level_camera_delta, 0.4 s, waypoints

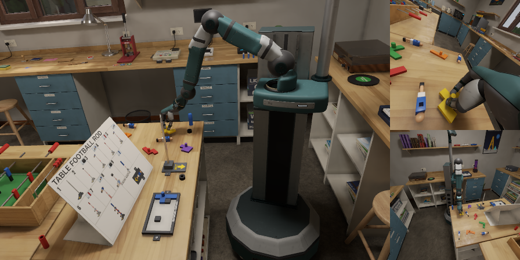R -219 763 1333, -16 96 -23, -81 0 58, 2, tips 15 33 124, 16 57 125, 7 44 69. Base. Camera 1608, -5 51 86, 100 9 0

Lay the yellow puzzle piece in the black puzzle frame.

R559438360487489497498t500503499i500497499m500500501 B500500500
